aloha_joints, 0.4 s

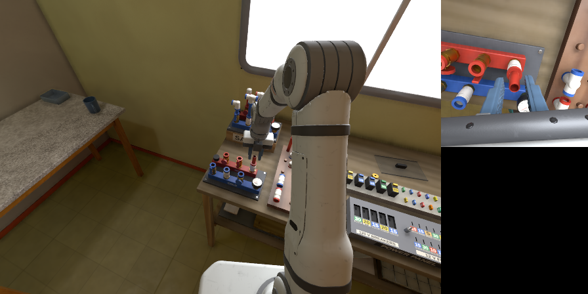R joints -6 33 107 0 40 10, 571 57 111, -1 0 -100, -6 -100 0, 29. Torso joints 574. Base. Camera 5 156 743, 69 5 -72, 8 -100 0
[-0.111, 0.577, 1.873, 0.002, 0.700, 0.169, 0.26, 0.574, 0.000, 0.000, 0.000]

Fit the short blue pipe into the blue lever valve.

[-0.008, 0.513, 1.806, 0.001, 0.831, 0.067, 0.26, 0.574, 0.000, 0.000, 0.000]
